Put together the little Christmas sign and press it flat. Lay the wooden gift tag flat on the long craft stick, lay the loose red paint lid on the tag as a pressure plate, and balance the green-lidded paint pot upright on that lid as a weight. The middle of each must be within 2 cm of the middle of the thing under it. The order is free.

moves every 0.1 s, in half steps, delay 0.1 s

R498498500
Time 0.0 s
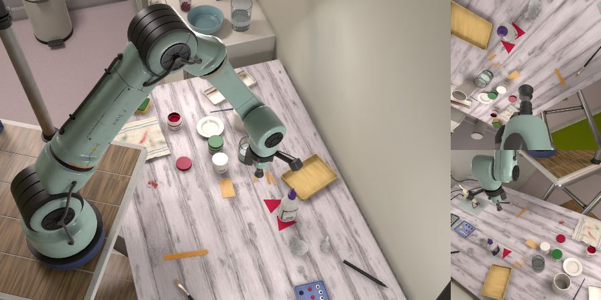C555 R528785429500600500479500402040e475658419

R496502504
R491508509
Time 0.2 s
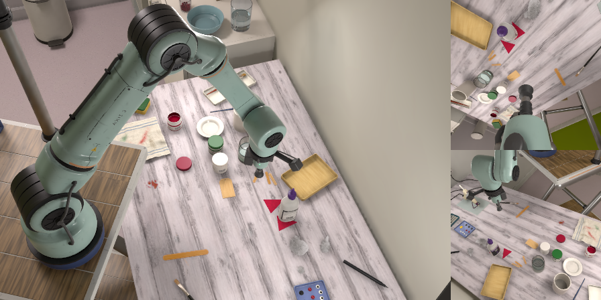C555 R528785429500600500479500402040e475658419

R482522520
R473538533
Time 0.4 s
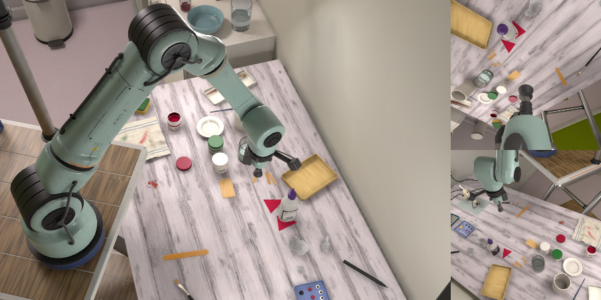C555 R527786431500600500479500402040e475659420

R465552547
R460562554
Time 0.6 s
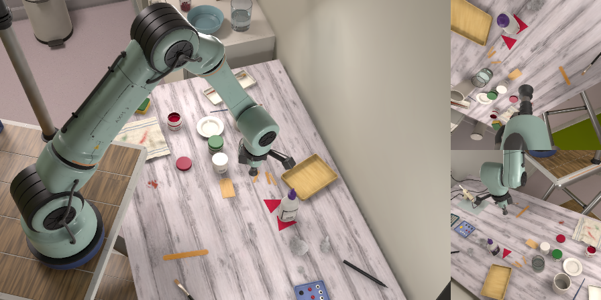C555 R523792435500600500479500402040e475661424

R458570556
R458574556
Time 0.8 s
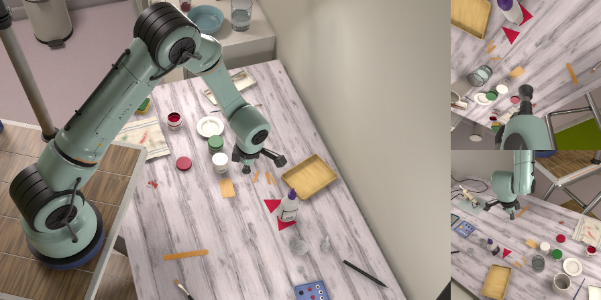C555 R519799442500600500479500402040e475666430

R461578552
R463582549
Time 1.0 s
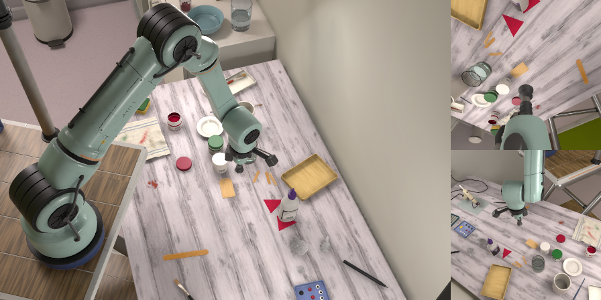C555 R515808448500600500479500402040e476672437

R468586543
R472588535
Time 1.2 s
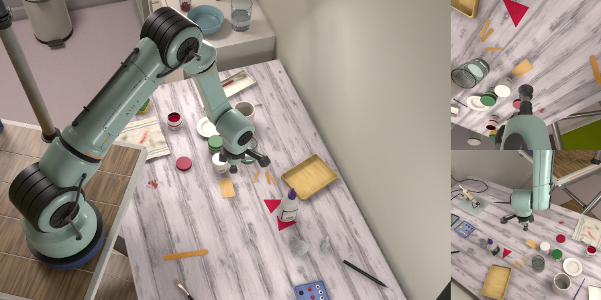C555 R511818453500600500479500402040e476680444

R480584524
R486574515
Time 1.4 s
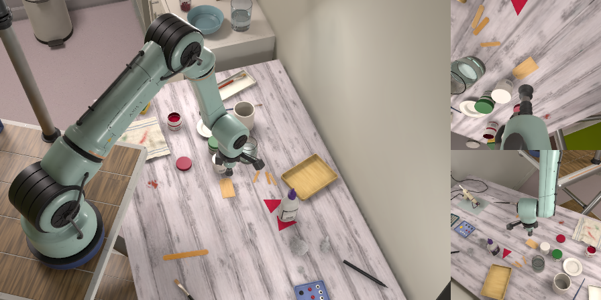C555 R508828457500600500479500402040e476688450

R491556507
R496536504
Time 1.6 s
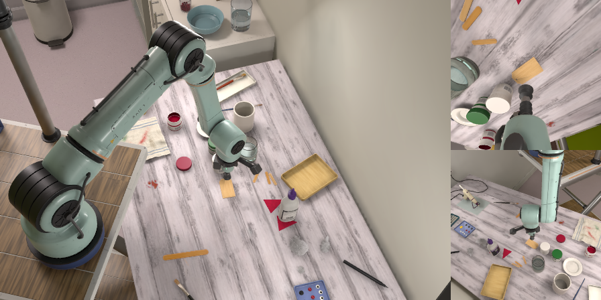C555 R507836458500600500479500402040e477696453

R498518500
hold
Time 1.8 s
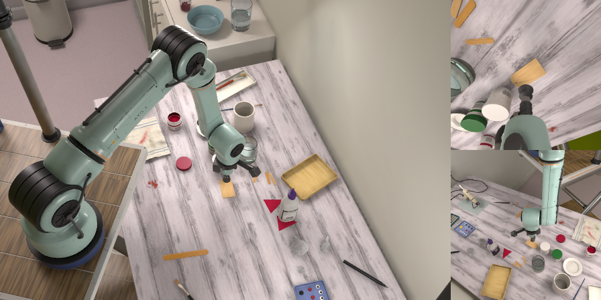C555 R507840459500600500479500402040e478700454

hold
R498496500
hold
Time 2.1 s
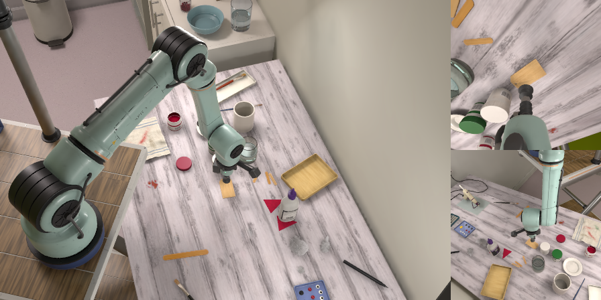C555 R507840459500600500479500402040e478701454

hold
R496496500
R496494500
hold
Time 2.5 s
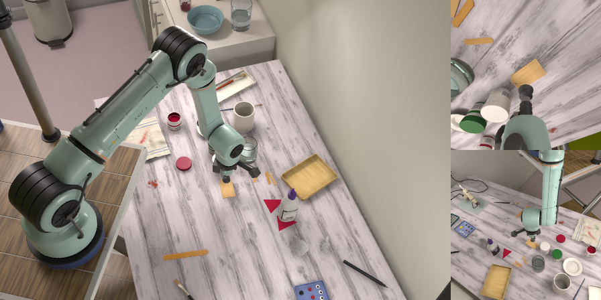C555 R507840459500600500479500402040e478701454

hold
R498500498500500500460
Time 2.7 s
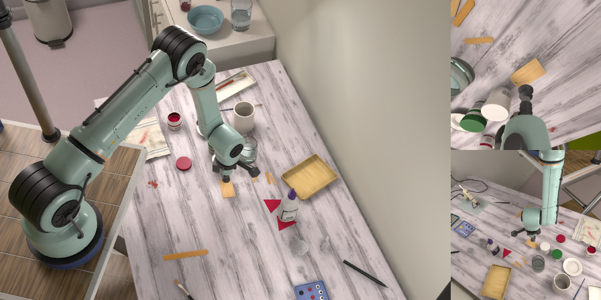C555 R507839459500600500479500402040e478701454

R500508498
R500520498
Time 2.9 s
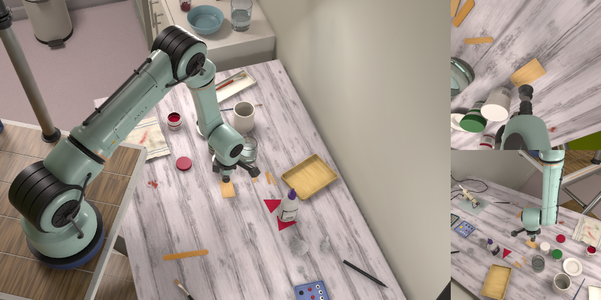C555 R507840459500600500479500402040e478701454

R500530498
R500534500
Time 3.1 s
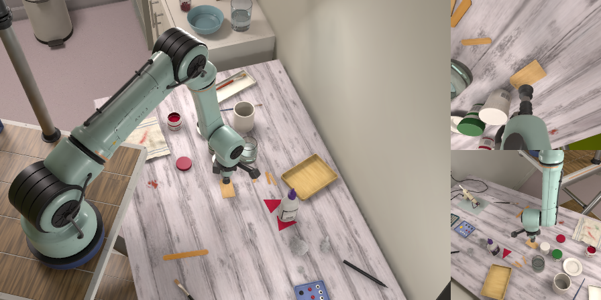C555 R507842459500600500479500402000e478703455

R500528500
R498518498
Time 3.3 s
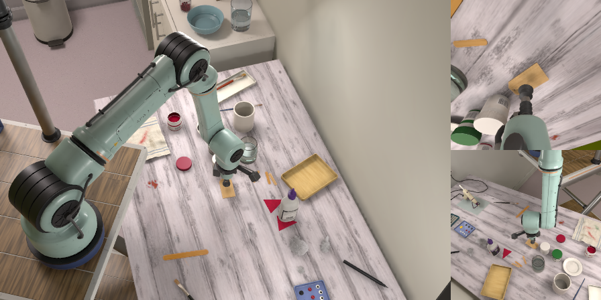C555 R507846459500600500479500402000e479707455

R498508498
R498504500
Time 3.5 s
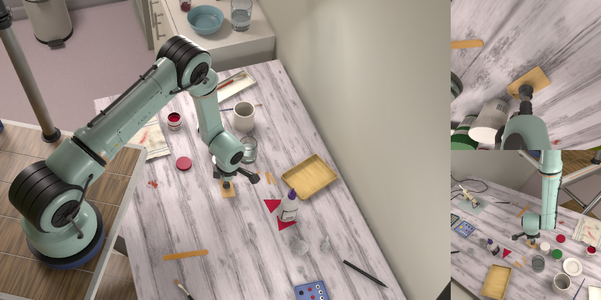C555 R507848459500600500479500402000e480709456

hold
hold
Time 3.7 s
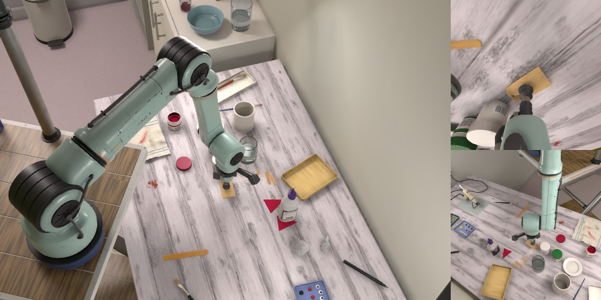C555 R507849459500600500479500402000e480710456

hold
R498500498
R498502498
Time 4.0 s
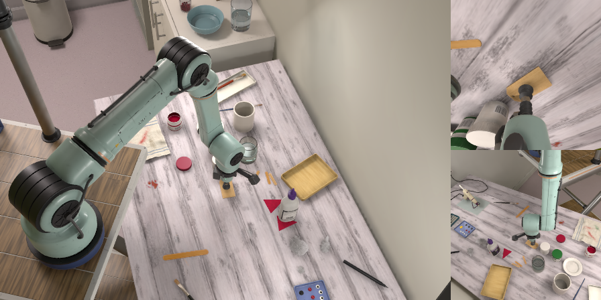C555 R507849459500600500479500402000e480710456

hold
hold
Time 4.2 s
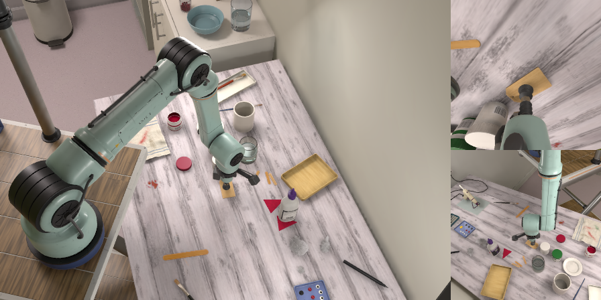C555 R507850458500600500479500402000e480710456

R500498500
hold
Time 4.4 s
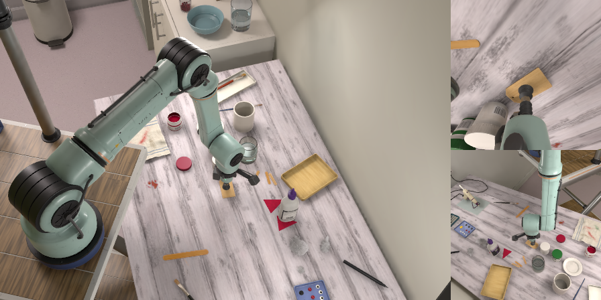C555 R507850458500600500479500402000e480711456

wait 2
R498502500
R498504500
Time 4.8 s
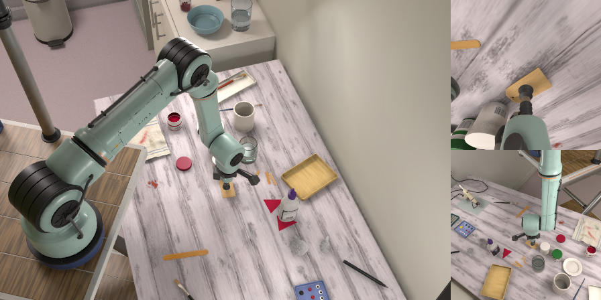C555 R507850458500600500479500402000e480711456

hold
hold
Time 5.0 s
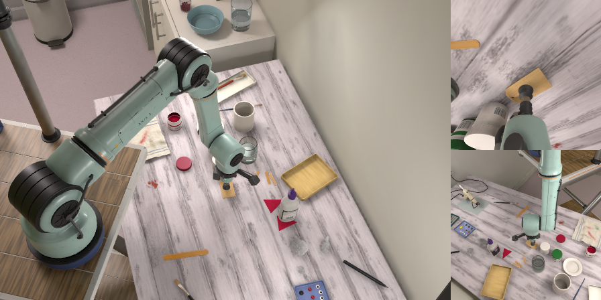C555 R507850458500600500479500402000e480711456

R498490498
R495478493
R488460479
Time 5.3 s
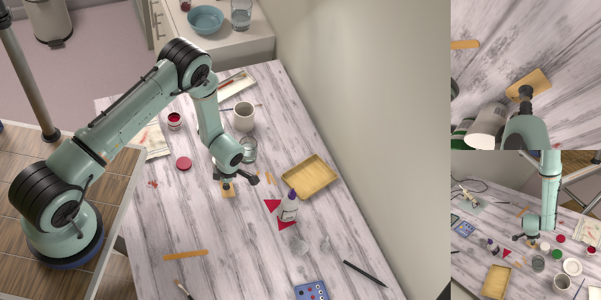C555 R507849458500600500479500402000e480710456

R480448460
R466452434
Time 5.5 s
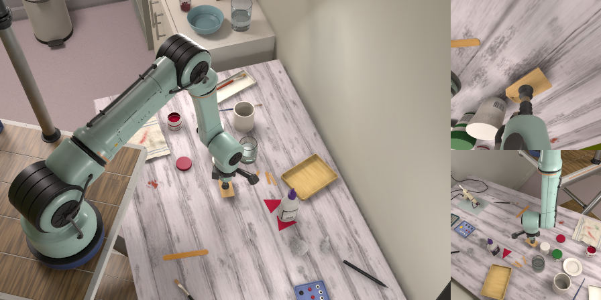C555 R506845456500600500479500402000e480706455

R454464415
R449478407
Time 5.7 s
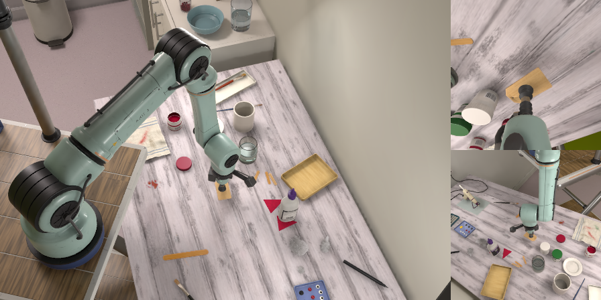C555 R503840449500600500479500402000e480699452

R449490405
R451496405
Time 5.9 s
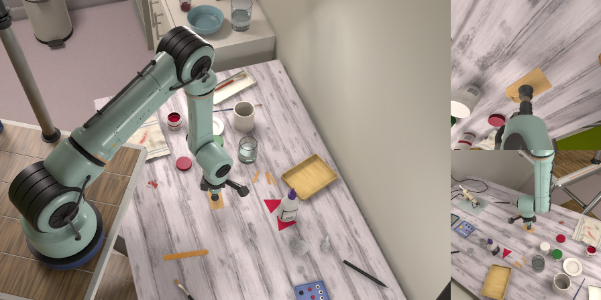C555 R497837439500600500479500402000e482696448

R449498405
R449500403e536514463
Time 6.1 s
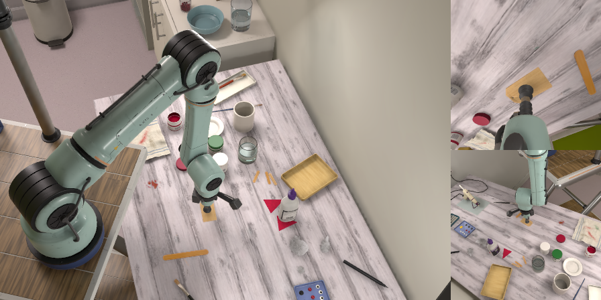C555 R491837428500600500480500402000e486695443

R451504405
R454508415
